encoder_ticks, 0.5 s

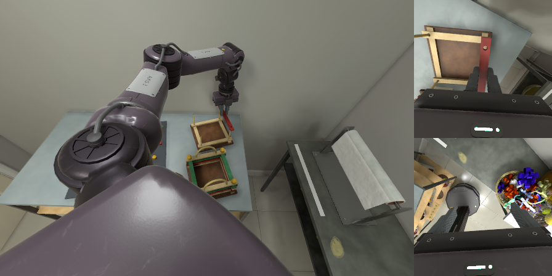R joints 1 138 13 118 -73 47 131, 382 -344 414, 0 0 -100, 0 -100 0, 110. L joints 85 51 -100 52 -77 6 -21, 558 469 125, 0 -1 -100, 92 -40 0, 16. Torso joints 811. Base. Head 50 52. Camera 106 57 695, 39 47 -79, 77 -64 0
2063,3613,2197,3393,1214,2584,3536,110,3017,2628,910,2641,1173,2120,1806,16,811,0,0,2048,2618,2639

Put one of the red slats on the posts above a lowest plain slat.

2061,3613,2197,3392,1215,2583,3536,110,3011,2619,902,2626,1183,2126,1804,0,811,0,0,2048,2616,2639
